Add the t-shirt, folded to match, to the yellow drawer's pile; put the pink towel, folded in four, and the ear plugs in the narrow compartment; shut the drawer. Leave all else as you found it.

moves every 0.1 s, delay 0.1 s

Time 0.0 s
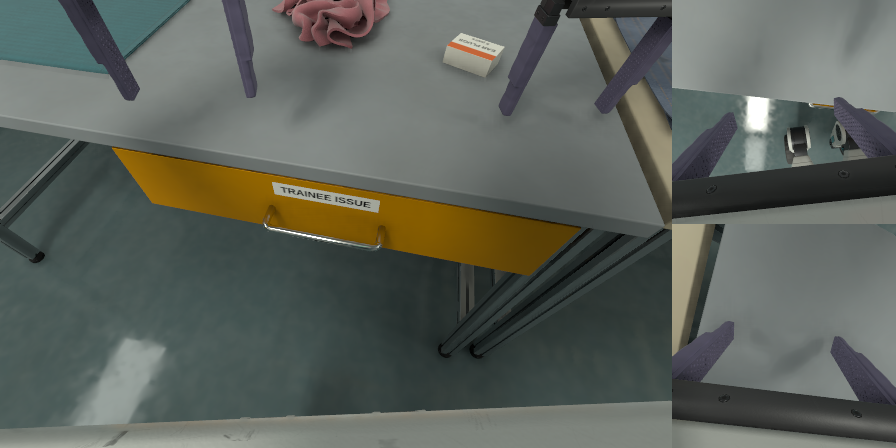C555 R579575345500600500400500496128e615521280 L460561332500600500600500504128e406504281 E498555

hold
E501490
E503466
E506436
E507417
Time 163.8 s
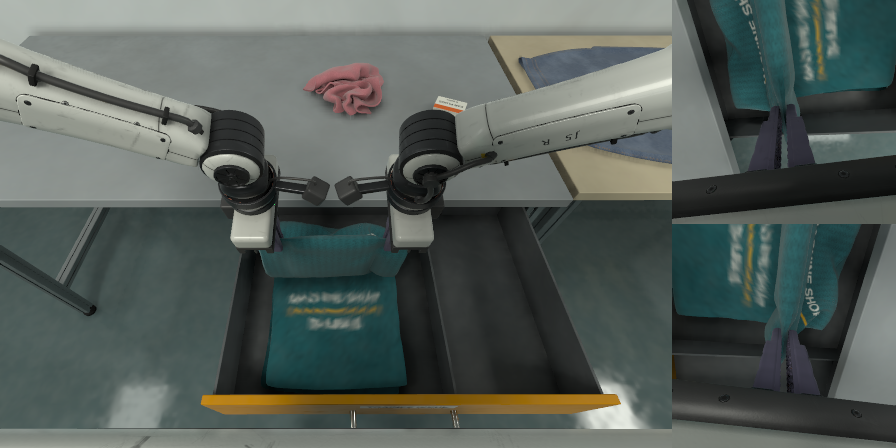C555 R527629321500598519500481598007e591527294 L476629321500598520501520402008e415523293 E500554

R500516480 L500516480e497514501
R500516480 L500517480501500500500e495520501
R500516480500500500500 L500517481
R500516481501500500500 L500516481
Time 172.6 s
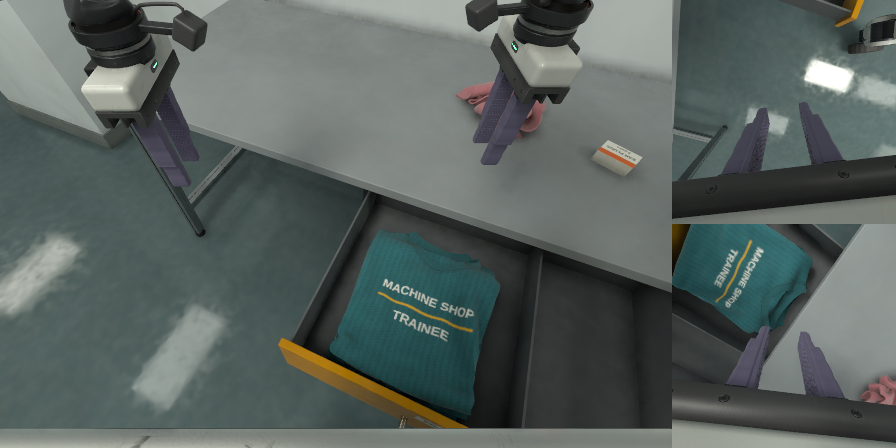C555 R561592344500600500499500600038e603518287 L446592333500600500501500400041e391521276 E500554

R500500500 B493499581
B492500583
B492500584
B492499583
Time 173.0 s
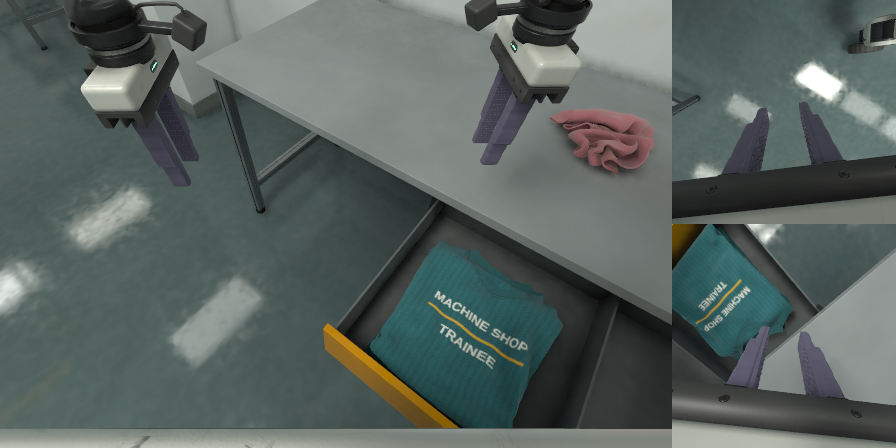C555 R561592344500600500499500600038e603518287 L446592333500600500501500400041e391521276 E500554

B493499582
B493499582
B493500580
B492500578
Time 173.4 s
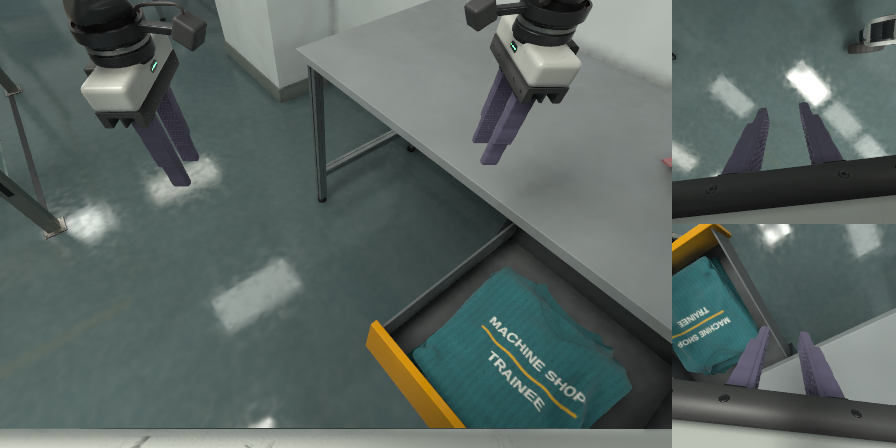C555 R561592344500600500499500600038e603518287 L446592333500600500501500400041e391521276 E500554

B493500575
B493499571
B494499567
B494500563
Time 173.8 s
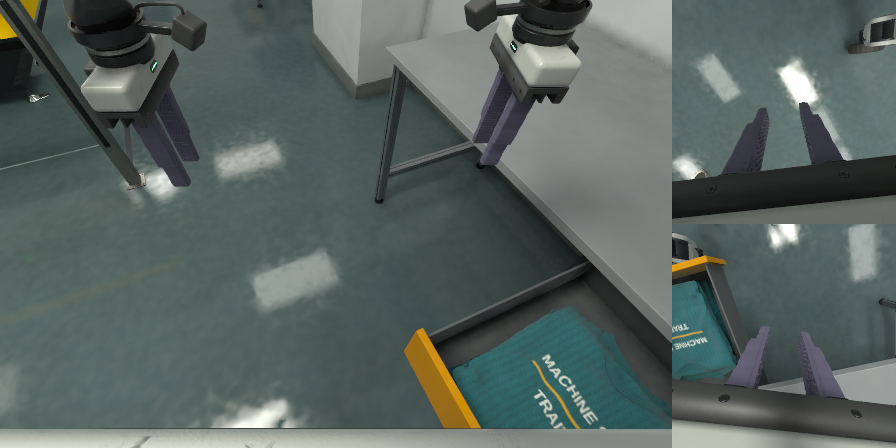C555 R561592344500600500499500600038e604518287 L446592333500600500501500400041e391521277 E500554

B495500558
B495500553
R501500500 B496500547
B496500541
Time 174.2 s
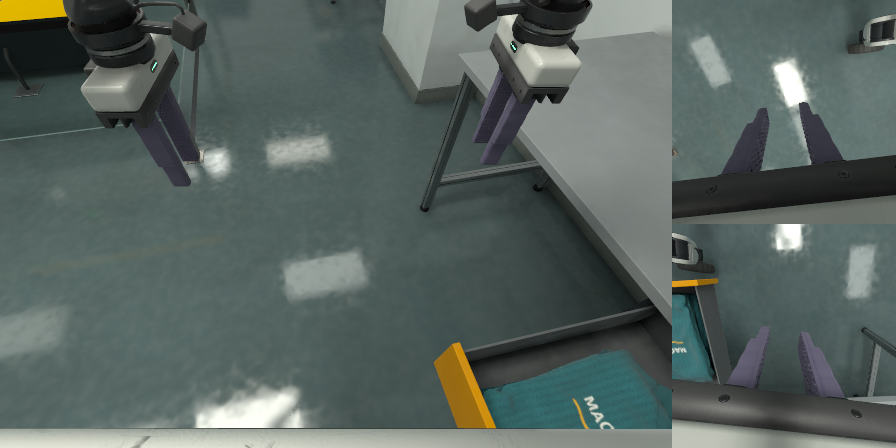C555 R561592344500600500499500600038e604518286 L446592333500600500501500400041e392521278 E500554

B497500535
L501500500 B497500529
R501500500 B498500522
L501500501 B499500514
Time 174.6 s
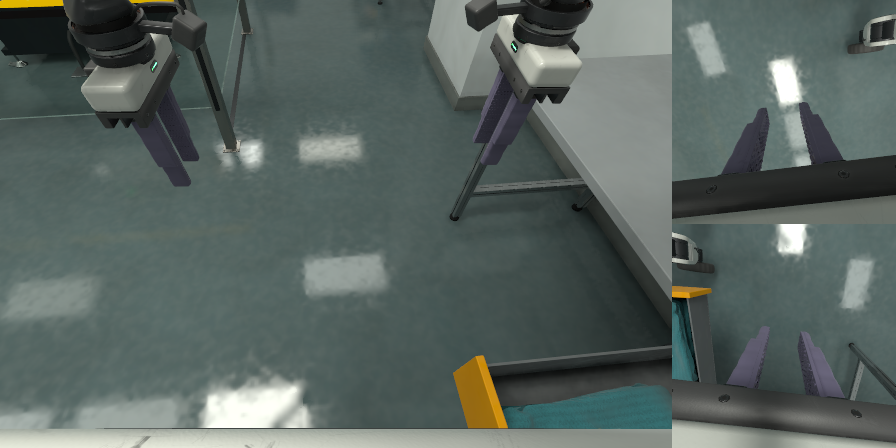C555 R561592344500600500499500600038e605518285 L446592333500600500501500400041e393521279 E500554

R502500500 L501500501 B499500507
R501500500 B502500502
B511500500
B524500500
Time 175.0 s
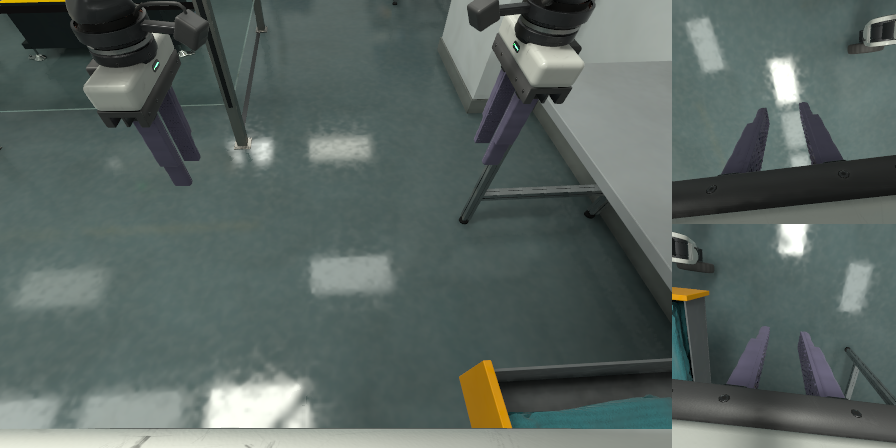C554 R562592344500600500499500600038e606518285 L447592334500600500501500400041e394521282 E500554

B536500500
B546500500
B554500500
B559500500
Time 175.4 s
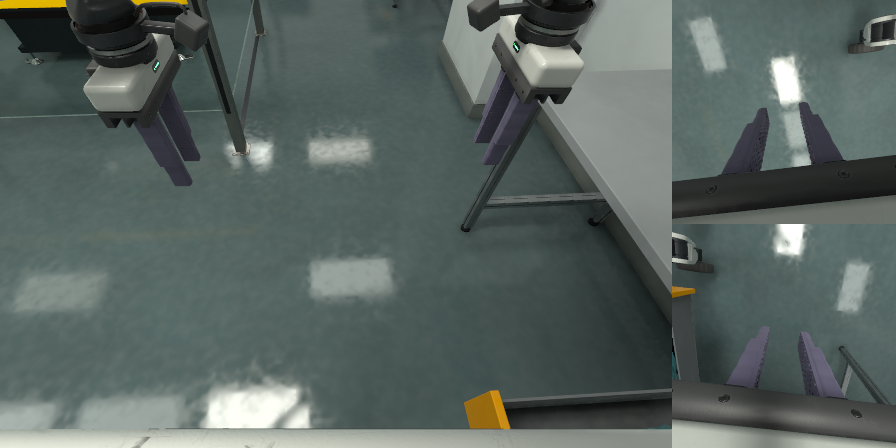C555 R562592344500600500499500600038e606518287 L447592334500600500501500400041e393521284 E500554

B563500500
B564500500
B562500500
B557500500
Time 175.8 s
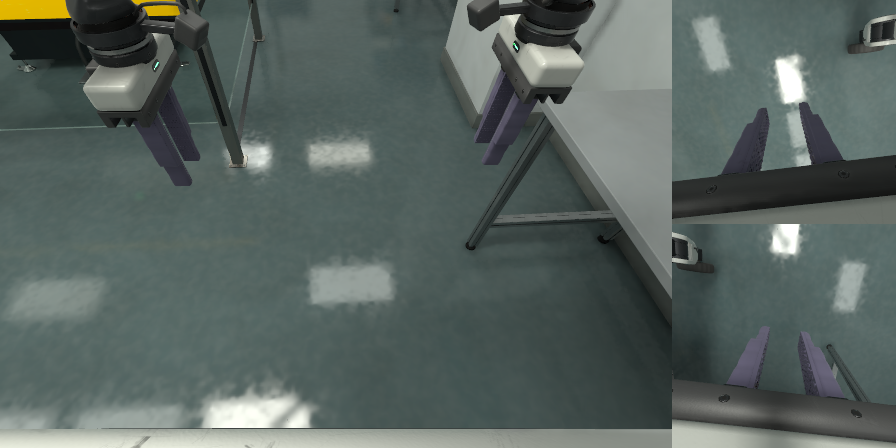C555 R562592344500600500499500600038e606518287 L447592333500600500501500400041e394521283 E500554

B551500500
B542500500
B532500500
B521500500
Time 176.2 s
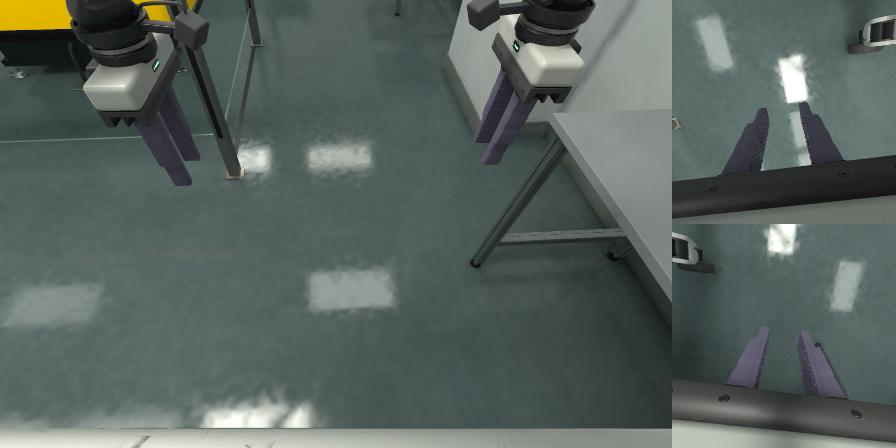C555 R562592344500600500499500600038e606518285 L447592333500600500501500400041e394521281 E500554

B509500500
B502500497
B503500492
B508500484
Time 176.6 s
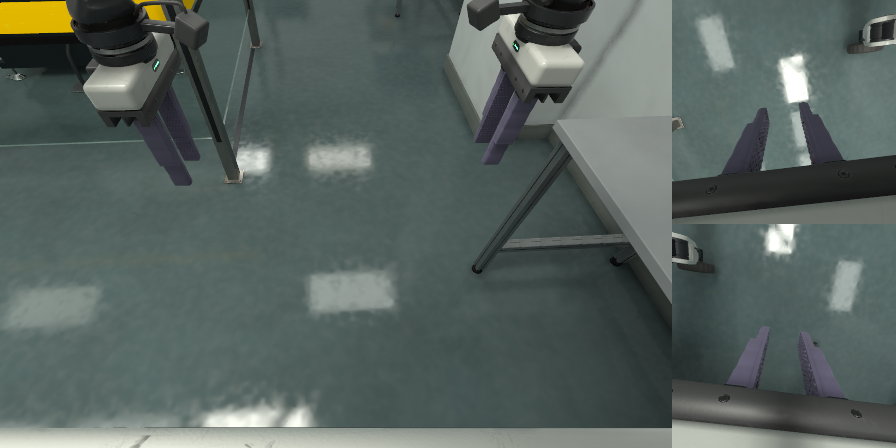C554 R562592344500600500499500600038e606518285 L447592334500600500501500400041e394521281 E500554

B512499477
R501502501 B515499471
L501499500500501500500 B518500465
R501500500 L501500500 B521500458
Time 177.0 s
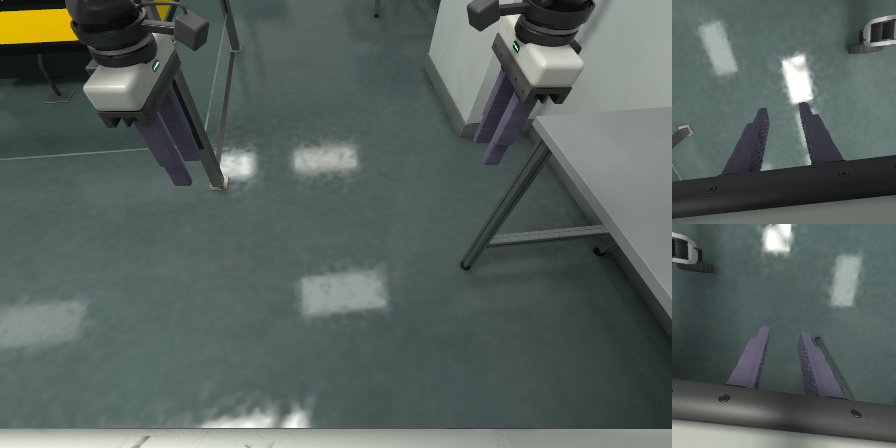C555 R562592344500600500499500600038e607518284 L447592334500600500501500400041e395521283 E500554

B523499452
B526498447
R501500499500501500500 L501499500 B529498442
B531498437
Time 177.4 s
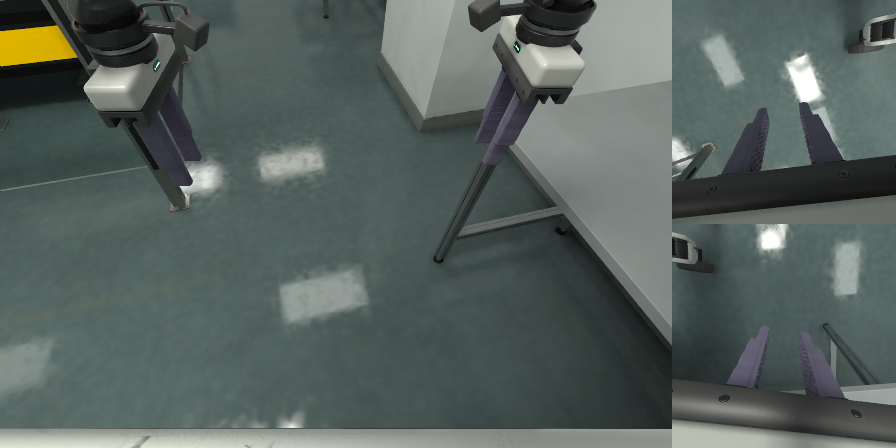C555 R562592344500600500499500600038e608518283 L447592334500600500500500400041e395521285 E500554

L501500501 B533498432
B534498429
R501500500 B536498425
B538497422
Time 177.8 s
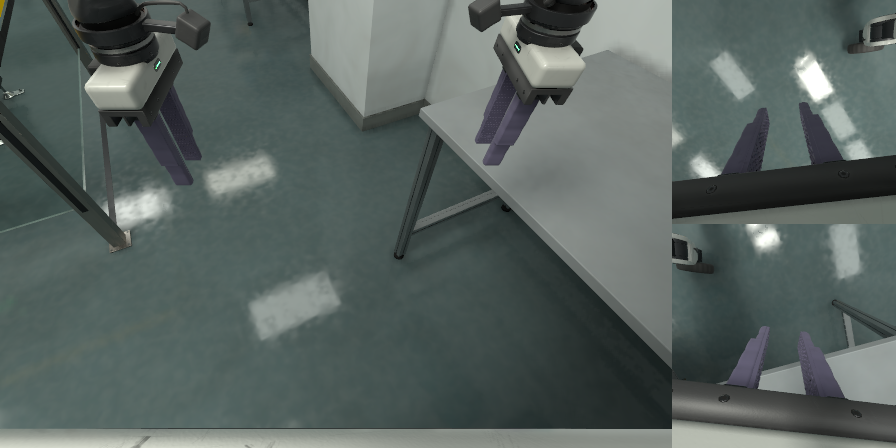C555 R562592344500600500500500600038e609518283 L447592334500600500500500400041e396521286 E500554

B539497420
B540497419
B540497418
B540497417
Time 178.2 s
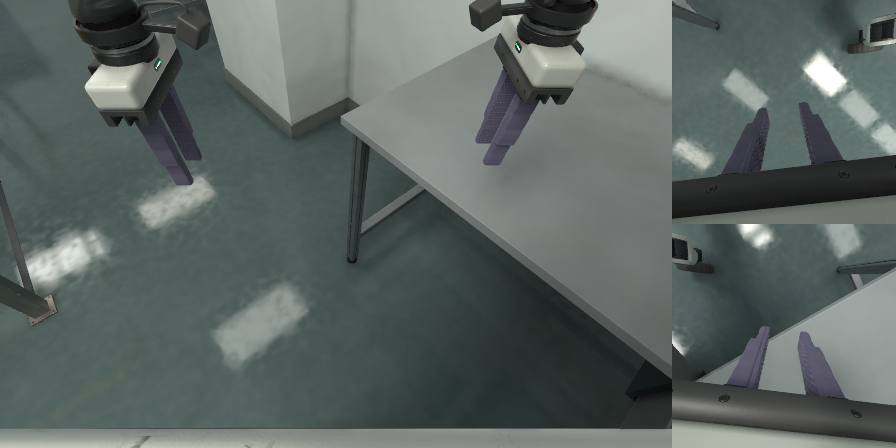C555 R562592344500600500500500600038e609518282 L447592334500600500500500400041e396521286 E500554

B540497416
B541497417
B540497418
B539497420
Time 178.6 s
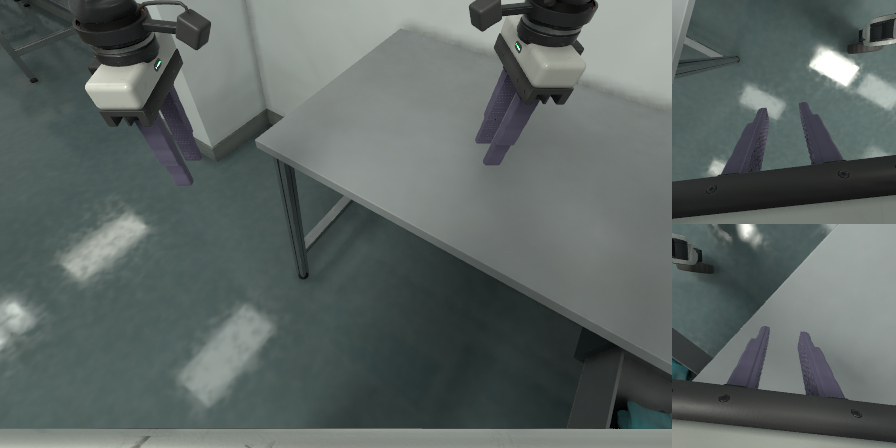C555 R562592344500600500500500600038e609518282 L447592334500600500500500400041e396521286 E500554

B538497422
B537497424
B535498427
B533498432
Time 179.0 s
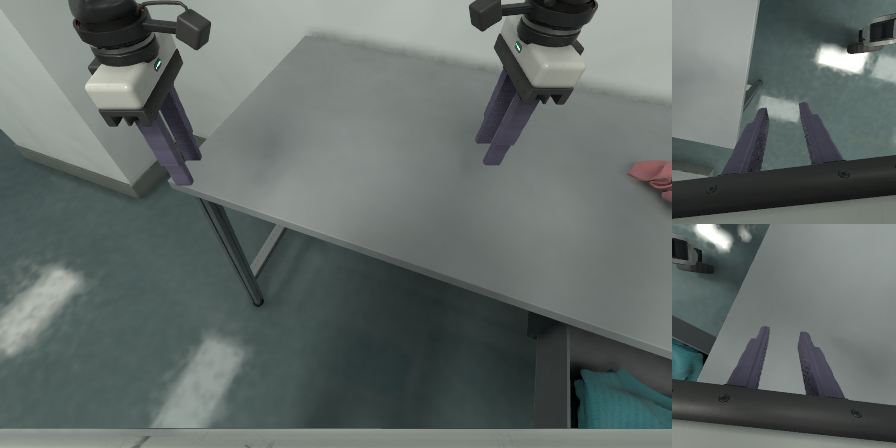C555 R562592344500600500500500600038e608518282 L447592334500600500500500400041e396521285 E500554

B531498436
B529498440
B527499445
B524499451
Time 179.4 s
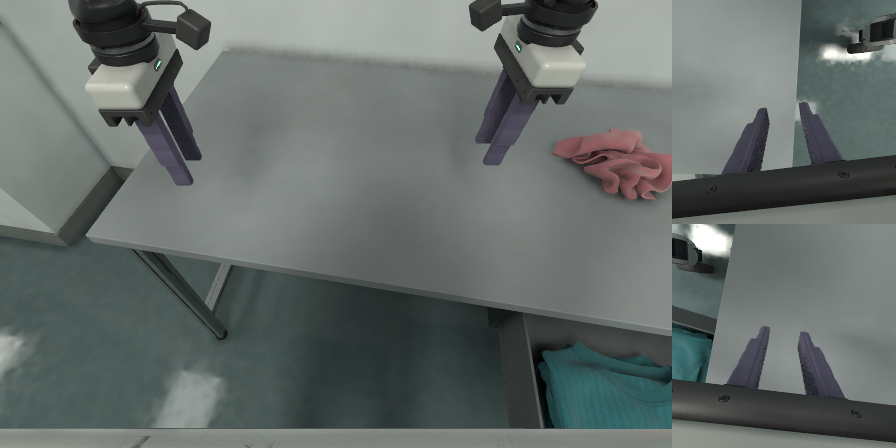C555 R562592344500600500500500600038e608518283 L447592334500600500500500400041e395521284 E500554

R499500500 L499500499 B521499457
B518500463
B515500469
L499500500 B512500476
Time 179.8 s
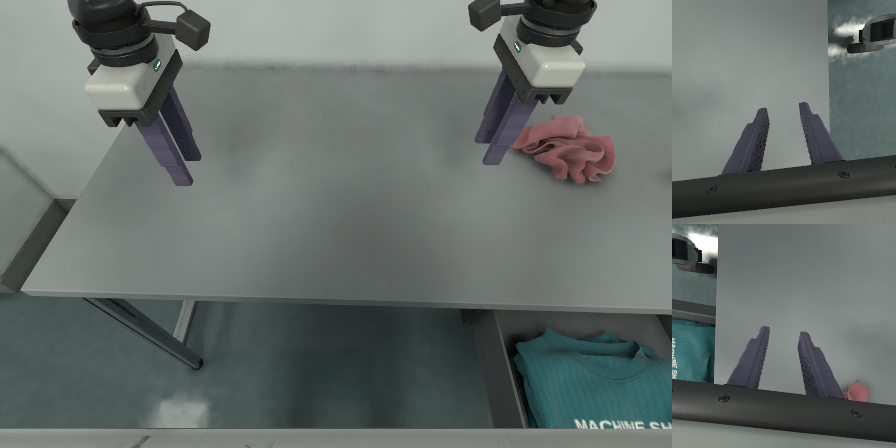C555 R562592344500600500500500600038e607518283 L447592333500600500500500400041e394521282 E500554

B509500482
R499500500 L499500499 B505500489
hold
hold
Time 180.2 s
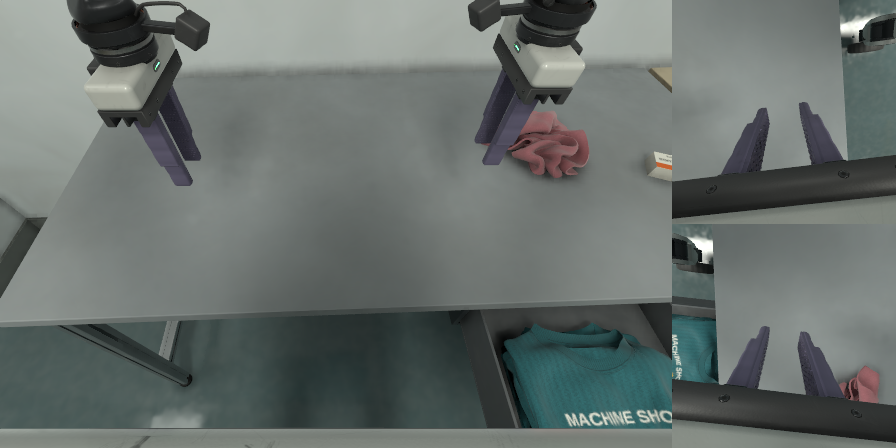C555 R562592344500600500500500600038e606518284 L447592333500600500500500400041e393521280 E500554

hold
hold
L500500501
hold
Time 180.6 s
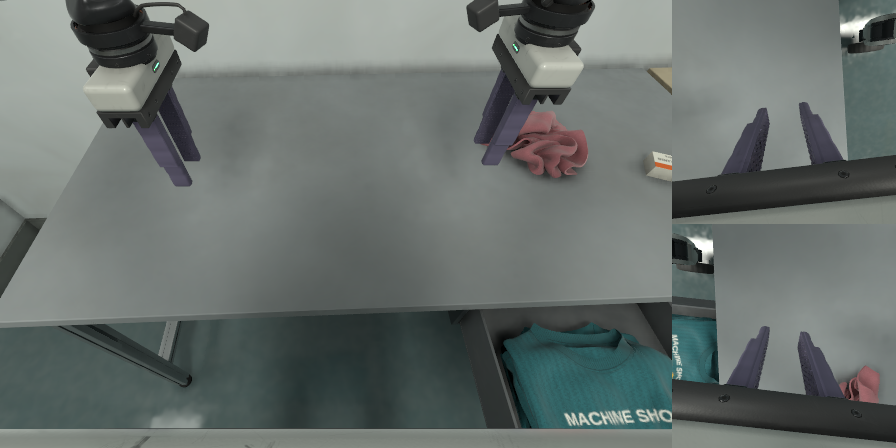C555 R562592344500600500500500600038e606518284 L447592333500600500500500400041e393521280 E500554

R500499500500499500500
hold
hold
hold
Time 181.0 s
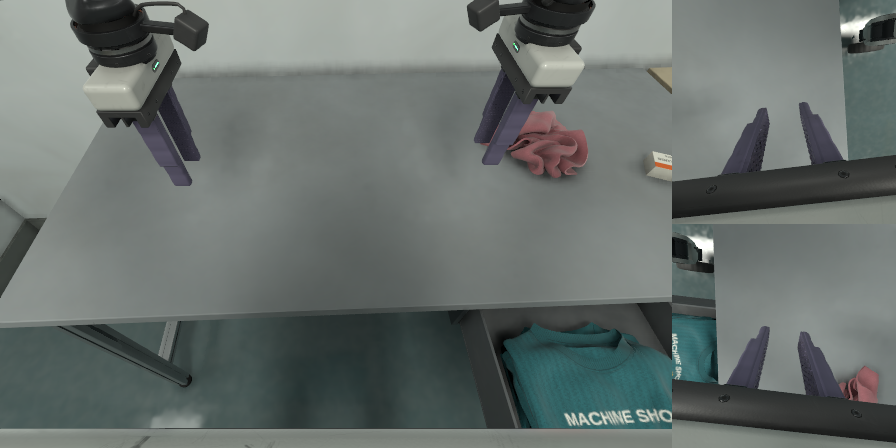C555 R562592344500600500499500600038e606518284 L447592334500600500500500400041e393521280 E500554

B504500502
B514500507
B529500514
B542501520
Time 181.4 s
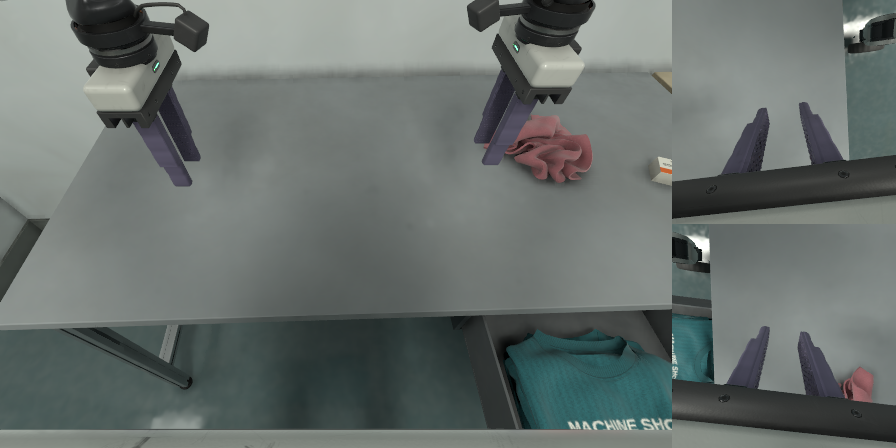C554 R562592345500600501499499600038e606518285 L447592334500600501500501400041e393521281 E500554

B552501525
R499501501 L499501501 B557501527
B557501527
B552502525
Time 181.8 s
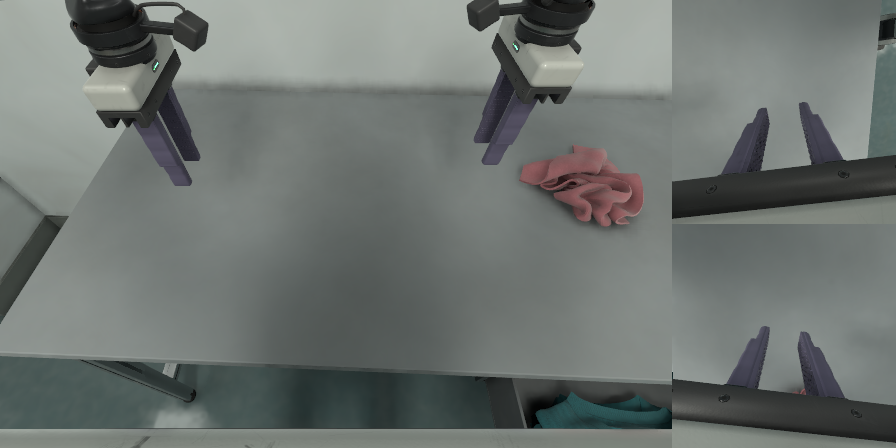C555 R561592344500600500499500600038e606518284 L446592333500600500500500400041e393521280 E500554

B544501521
B531501516
B516500509
hold
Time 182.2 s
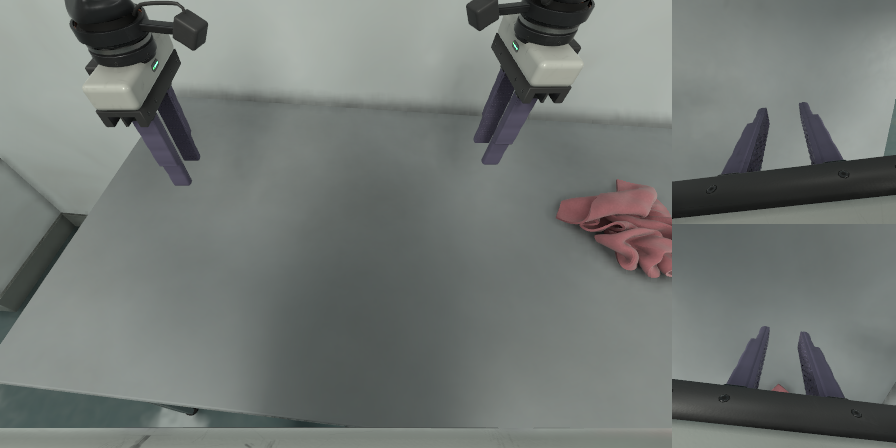C555 R561592344500600500499500600038e606518283 L447592333500600500500500400041e394521279 E500555

hold
R501499499
hold
hold
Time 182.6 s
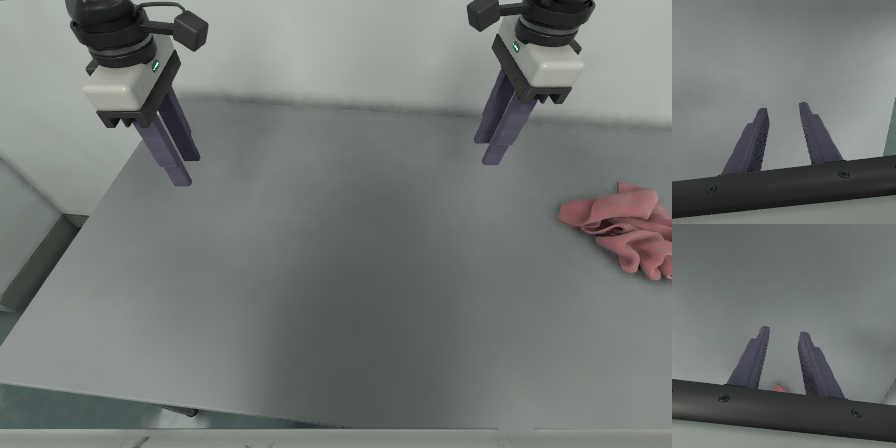C555 R562592344500600500499500600038e606518284 L447592333500600500500500400041e393521280 E500554

hold
hold
R501501500
R502501500500501500500 L499500500
R505503500500503500500 L497501499
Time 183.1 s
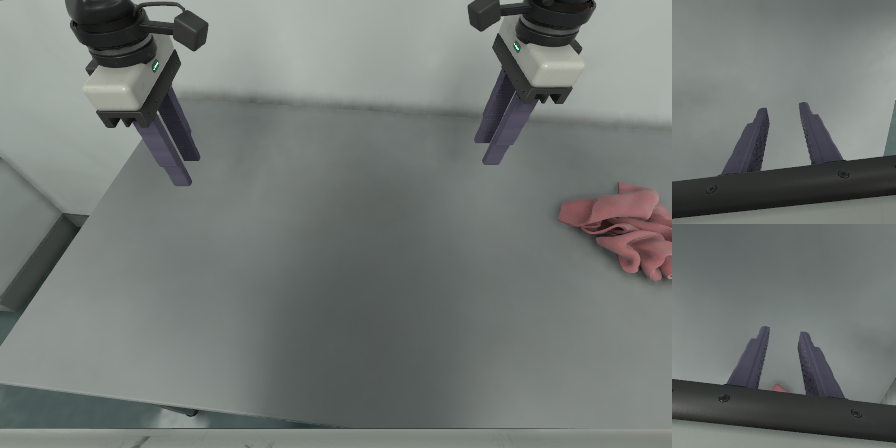C555 R562592344500600500500500600038e606518284 L446592333500600500500500400041e393521280 E500554

R509505501500506500500 L496501498
R515508501500509500500 L494501496500501500500
R520511501501512499503 L491501495
R524513501501514499500 L489502495500501500500
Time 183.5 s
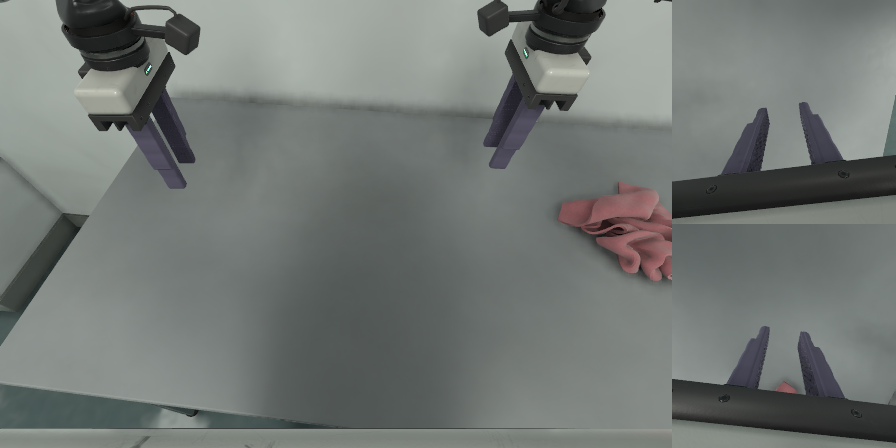C555 R568596345501600501513499599038e609519282 L444593332500600500499500400041e391522278 E500554

R525513501501514500500 L488502495500502500500
R526514502501515500500 L488502495
R526515501501516499500 L488502494500501500500
R526515501501516499500 L488502494500501500500
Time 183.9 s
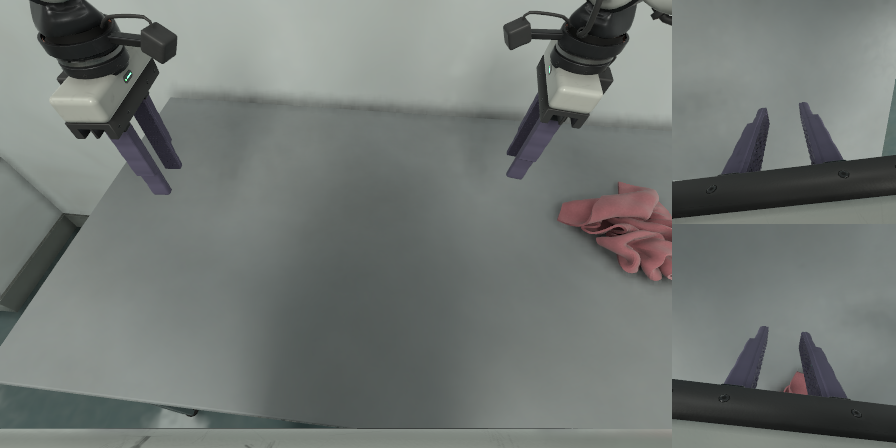C555 R579602345501600502535498594041e614522279 L438594330501600500497500400041e387523274 E500554

R527514502501515499500 L488502494
R527514502501515499500 L488502495499501501500
R526514501501515499500 L488502495499502501500
R526514501501515500500 L488503494500502500500
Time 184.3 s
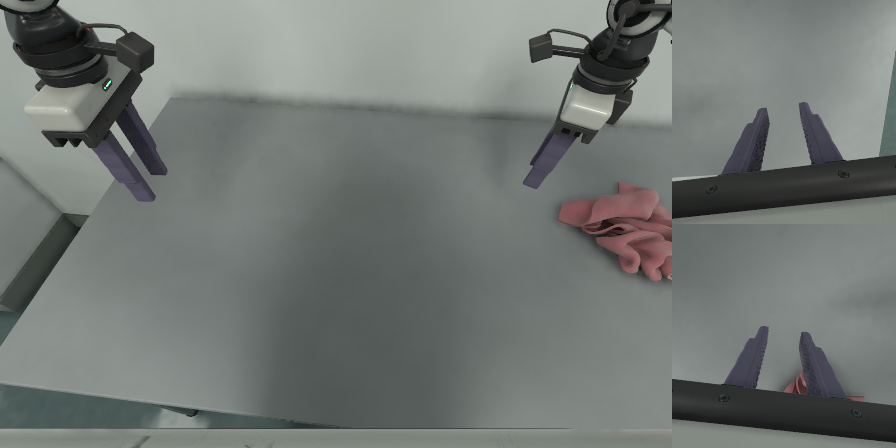C555 R591608346503600502556496583041e617526276 L433594327500600500495500400041e383524271 E500554

R526514501501516500500e504502497 L487503494
R527514501501516499500e503502498 L487502494500501500500
R526514502501515499500e504505496 L488502495
R526515501501515499500e504510498 L488502495500502500500
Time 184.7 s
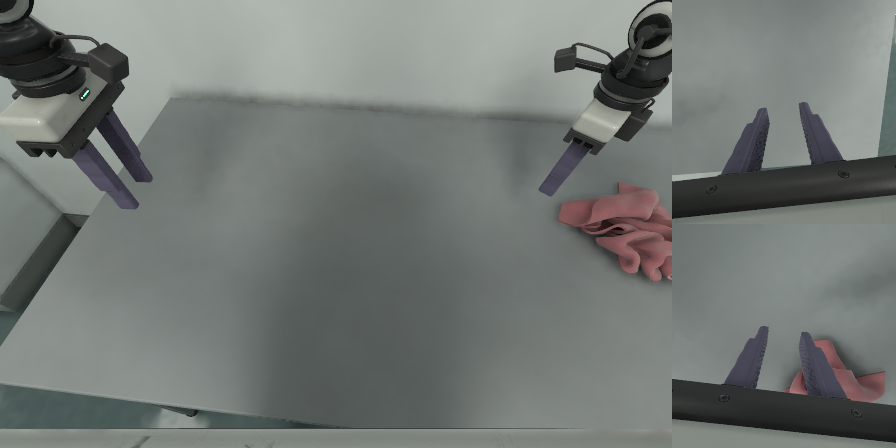C555 R603615347504600503574495567041e619528275 L428596325500600500494500400041e380525266 E500554

R527514501501516499500e503509499 L488502494
R526514501501515499500e502507499 L488502494
R525514502501515499500 L488502494500501501500
R524513501501514500500 L489502495
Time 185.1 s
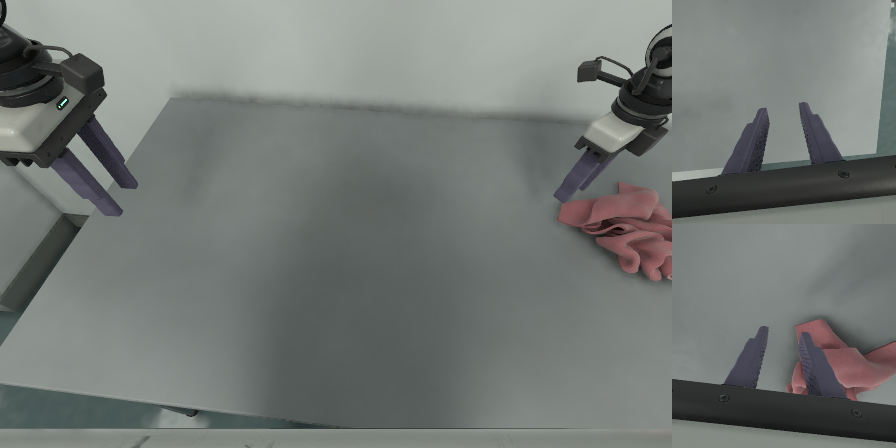C555 R614621347506600502588494548041e620531274 L422597322500600501491501400041e377526262 E500554

R522511501501512500500 L490501496499501500500
R517509501501510499500 L492501497499501500500
R511506501500507499500 L494501498500501500500
R506504500 L497501498
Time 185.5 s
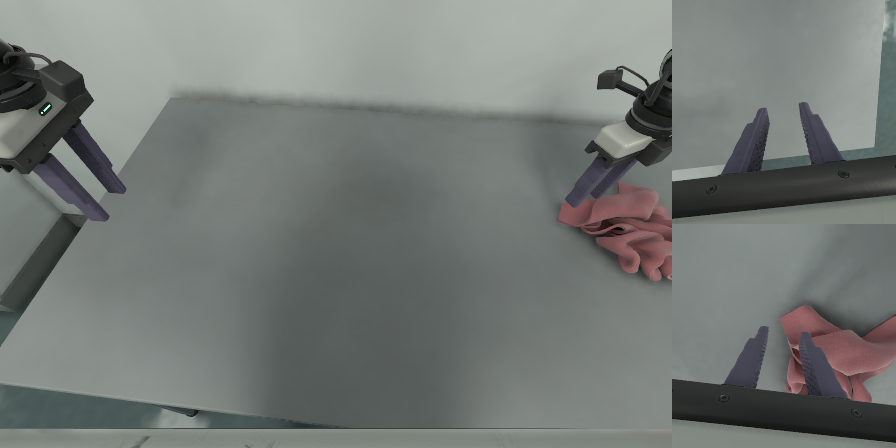C555 R622625347506600502594493534041e620534275 L419597321500600500490500401041e375527260 E500554

R503502500500501500500 L499500499
hold
hold
hold
E491496
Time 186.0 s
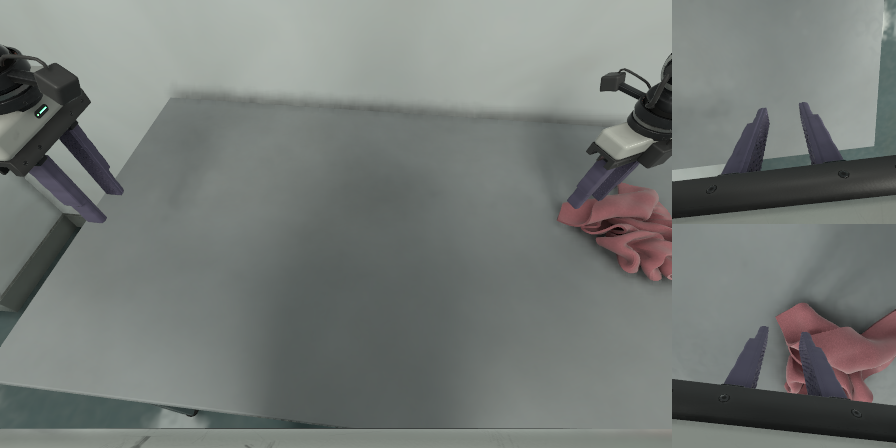C555 R623626347506600502594493533041e620534275 L418597320500600500490500401041e375527259 E500554

E469486
E441475
E425468
E431471
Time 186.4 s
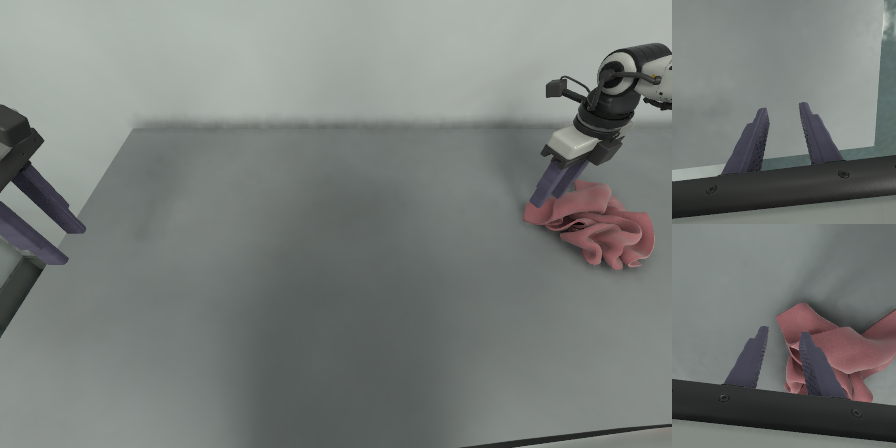C550 R597628368506600503586493551041e608536296 L402599301500600500510500400041e371529233 E489550

hold
hold
hold
hold
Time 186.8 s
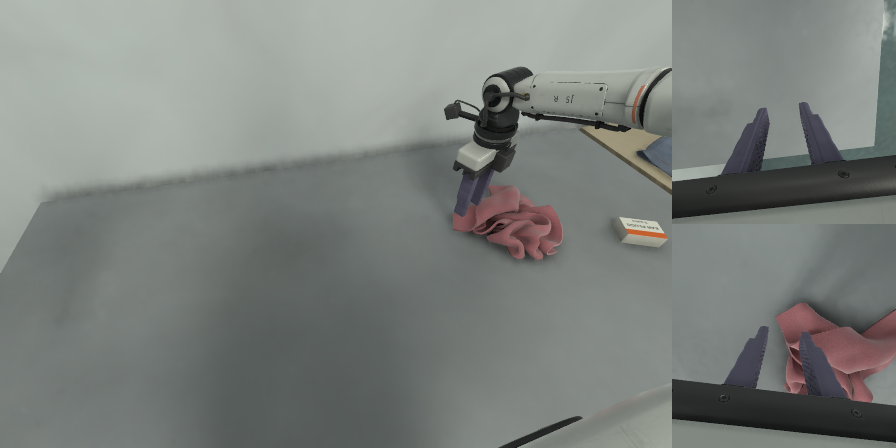C546 R574629380505600504577493563041e597538310 L392601285500600500524500403041e372531212 E480546

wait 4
R500501500
R500503501
R500506502
R500510502
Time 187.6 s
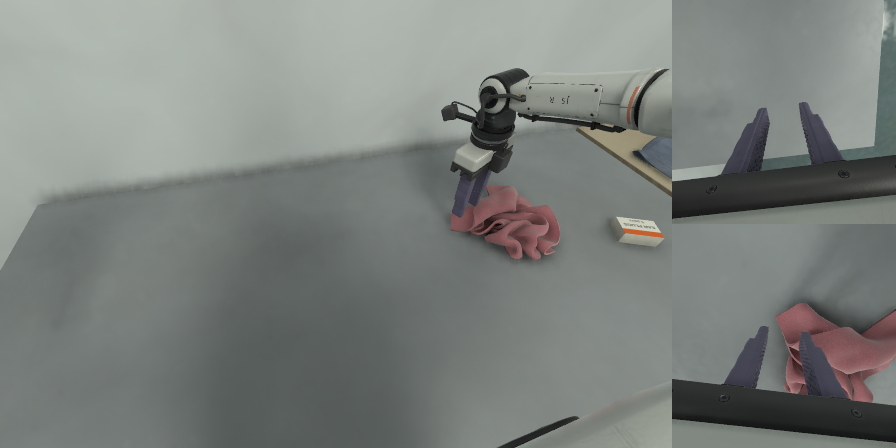C546 R574630380505600504577493563041e596539311 L391601284500600500525500403041e372531212 E480546

R499513503
R499515504
R500516504
R500515503
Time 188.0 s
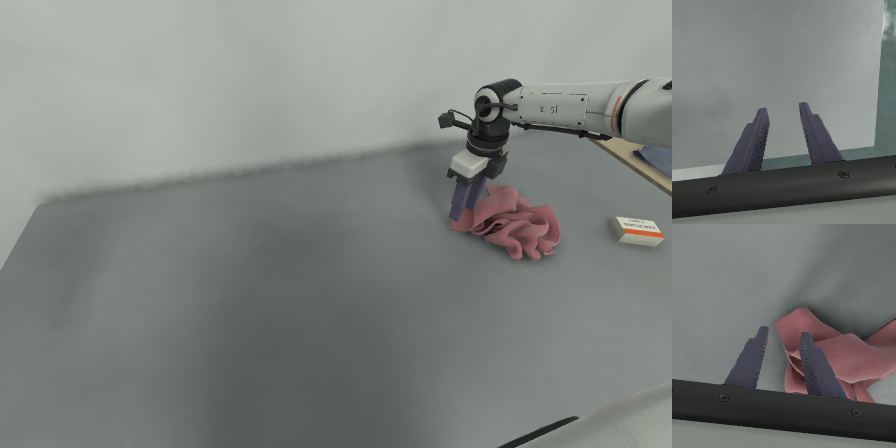C546 R574636381505600504577494563041e593543312 L391601284500600500525500403041e372531212 E480546

R500514503
R500511502
R500507502
R500503501501501500500
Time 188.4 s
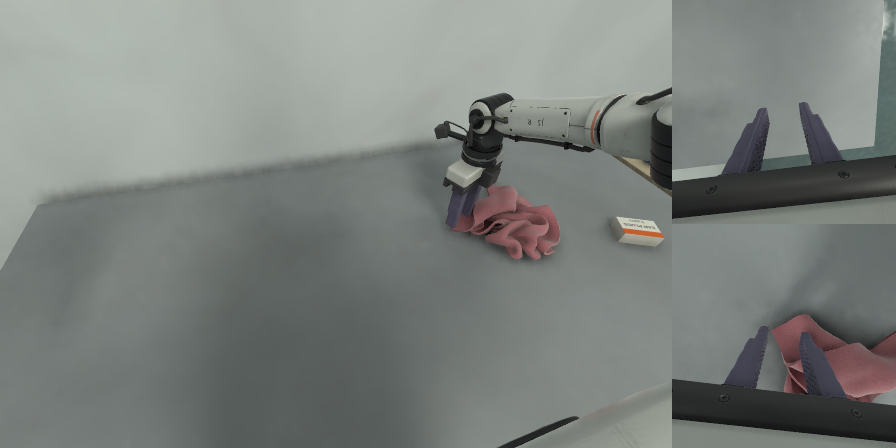C546 R574641382505600504577494563041e590546313 L391601284500600500525500403041e372531212 E480546

R499502500
R500501500
hold
hold
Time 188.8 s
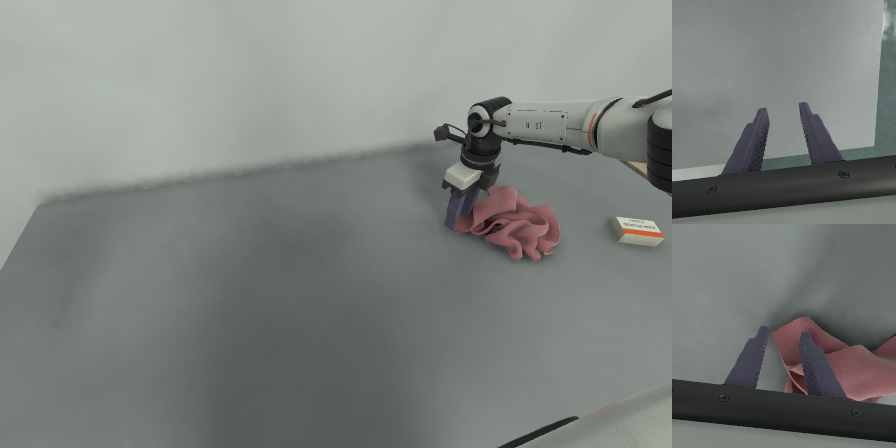C546 R574642383505600505578493563041e590546313 L391601284500600500525500403041e372531212 E480546

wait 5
R501501500
R501502500
R500505500
R499507500
R499507500
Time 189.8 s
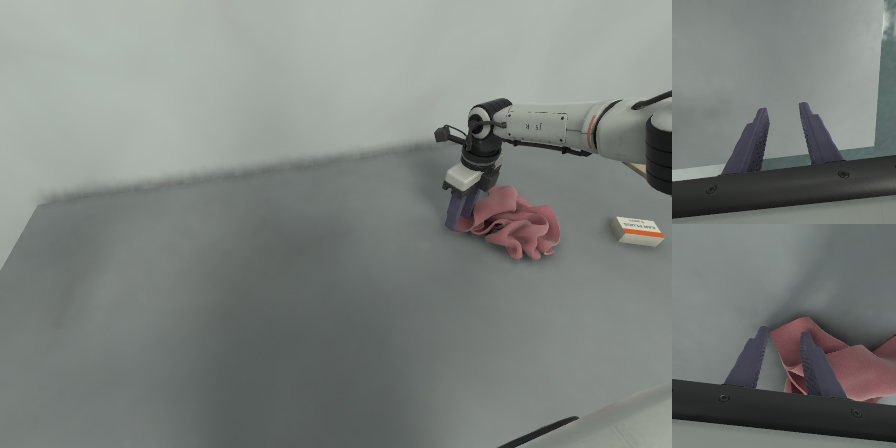C546 R574644383505600505578493563041e590547313 L391601284500600500525500403041e372531212 E480546

R500507500
R500506500
hold
R500502500
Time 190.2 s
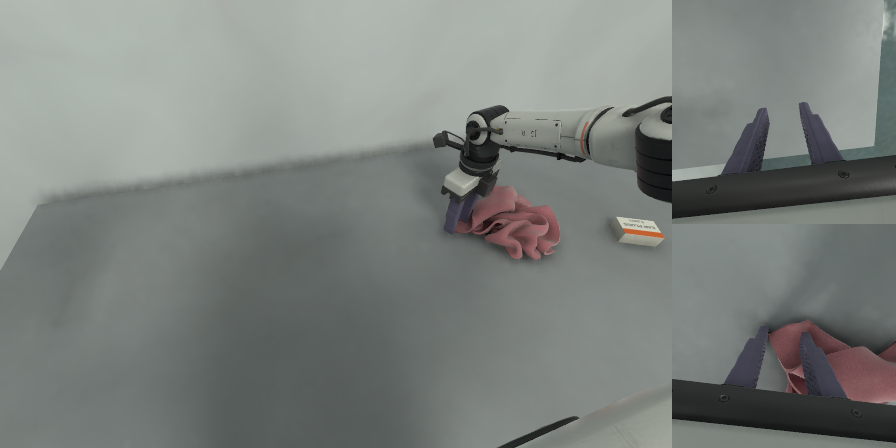C546 R574646383505600505578493563041e589548314 L391601284500600500525500403041e372531212 E480546

hold
hold
R500501500500500500495
hold
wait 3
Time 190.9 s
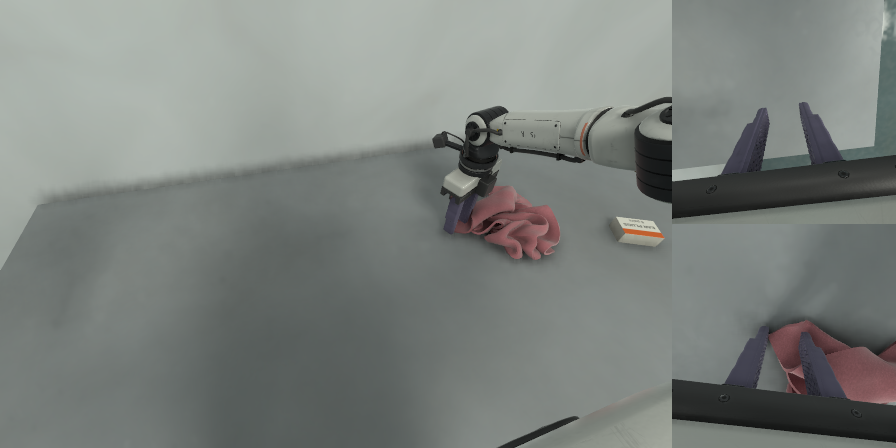C546 R574646383506600505578493563036e589548313 L392601284500600500525500403041e372531212 E480546

hold
R500502500499500500496
R500502500500500500500
R501502500501499499496
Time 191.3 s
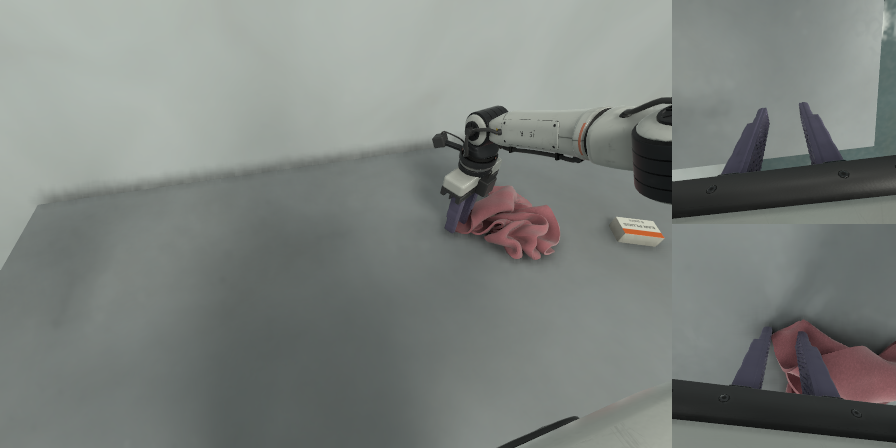C546 R574646383506600505578492562032e589548314 L392601284500600500525500403041e372531212 E480546

R502501501
R502502501501500498495
R503502501
R503501501501500498496
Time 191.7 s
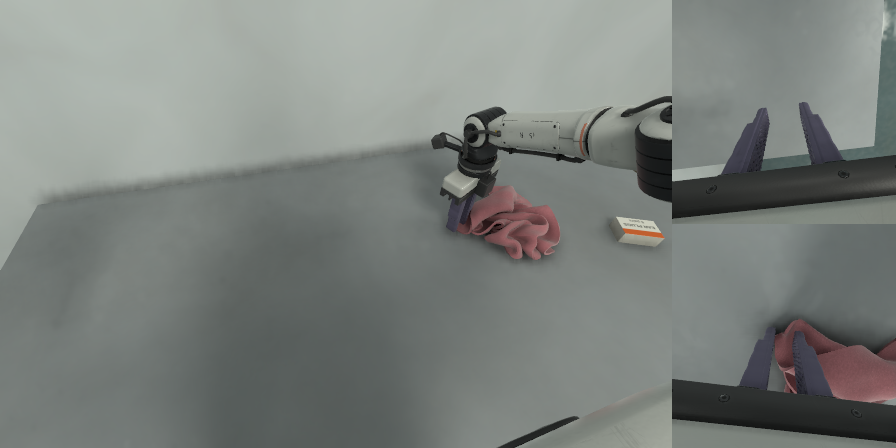C546 R575646383508599507577489563024e589548314 L392601284500600500525500403041e372531212 E480546

R503502502
R502502502501500499495
R503502501501500498500
R503501501501500498496
